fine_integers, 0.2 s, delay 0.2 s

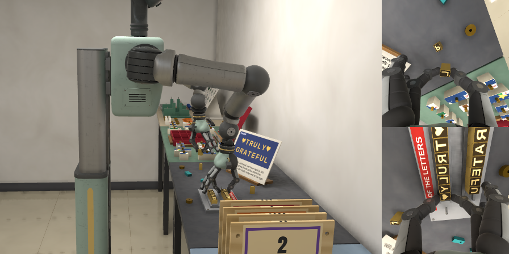R 381 -9 40, -5 -2 -100, -100 0 5, 19, tips 0 -19 145, 23 77 145, 0 18 147, -23 81 144. L 349 443 90, 6 -3 -100, -76 64 -6, 15, tips 0 17 145, 23 -80 144, 0 -16 146, -23 -84 143. Base. Camera 52 -1687 611, 11 98 -19, 99 -11 2
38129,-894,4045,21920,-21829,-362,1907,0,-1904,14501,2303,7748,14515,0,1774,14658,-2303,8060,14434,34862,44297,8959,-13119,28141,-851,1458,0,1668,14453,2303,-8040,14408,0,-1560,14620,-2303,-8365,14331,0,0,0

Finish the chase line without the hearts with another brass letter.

37746,-2197,8944,21056,-22677,-395,4492,0,-3250,14508,2303,9449,13559,0,3137,14654,-2303,9786,13284,34546,37424,9561,85,31371,-1258,0,0,546,14054,2303,-7850,14455,0,169,13901,-2303,-8841,13976,5,3,0
